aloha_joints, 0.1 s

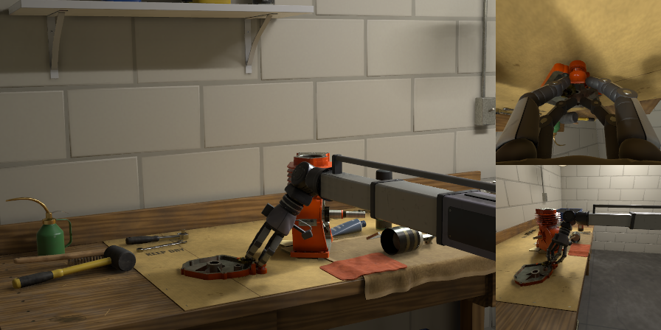R joints 45 195 196 31 -74 -155, 798 -582 46, 55 15 -82, -26 96 0, 22, tips 18 -19 147, 18 19 146, -18 10 147, -18 -10 147. Torso joints 783. Camera 245 1074 531, 32 -94 -14, -95 -32 -2
[0.790, 0.195, 0.196, 0.540, -1.287, -2.706, 0.17, 0.018, -0.019, 0.147, 0.018, 0.019, 0.146, -0.018, 0.010, 0.147, -0.018, -0.010, 0.147, 0.783]

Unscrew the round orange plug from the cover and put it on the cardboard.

[0.790, 0.195, 0.196, 0.540, -1.287, -2.706, 0.17, 0.018, -0.019, 0.147, 0.018, 0.019, 0.146, -0.018, 0.005, 0.147, -0.018, -0.005, 0.147, 0.782]
